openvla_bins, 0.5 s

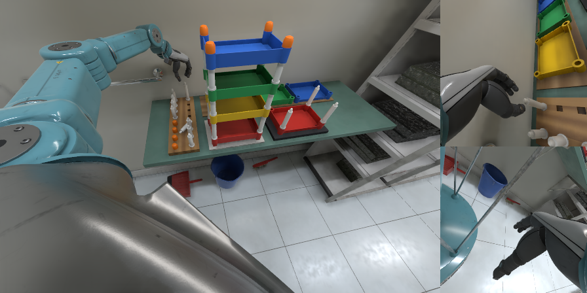R 210 648 585, 6 59 80, 27 -78 56, 96, tips 15 -12 123, 21 106 124, 4 106 125. L -180 -343 719, -6 50 86, -66 63 -42, 34, tips 15 -22 124, 21 -71 126, 4 -72 125. Base. Head 38 53. Camera 1342, 0 -60 -80

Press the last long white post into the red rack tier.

128 128 128 128 128 128 255 128 128 128 128 128 128 128 128 128 129 140 144 126 128 128 81 128 126 128 128 130 128 129 130 128 128 128 128 128 128
